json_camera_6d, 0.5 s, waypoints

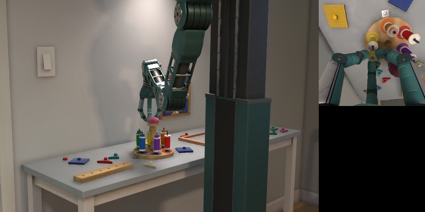R -43 55 1904, -1 99 15, 6 15 -99, 15, tips 0 -15 152, 15 8 152, -14 8 152. Base. Camera 481, 1 -99 -15
{"arm": {"position": [-0.043, 0.055, 1.904], "rotation": [0.998, 0.001, 0.059, 0.058, 0.149, -0.987], "gripper": 0.015, "thumb": [0.000, -0.015, 0.152], "index": [0.015, 0.008, 0.152], "middle": [-0.014, 0.008, 0.152]}, "base": [0.000, 0.000, 0.000]}

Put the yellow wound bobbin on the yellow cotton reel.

{"arm": {"position": [-0.042, 0.088, 1.909], "rotation": [0.998, 0.012, 0.060, 0.058, 0.144, -0.988], "gripper": 0.014, "thumb": [0.000, -0.016, 0.152], "index": [0.016, 0.008, 0.152], "middle": [-0.015, 0.008, 0.152]}, "base": [0.000, 0.000, 0.000]}
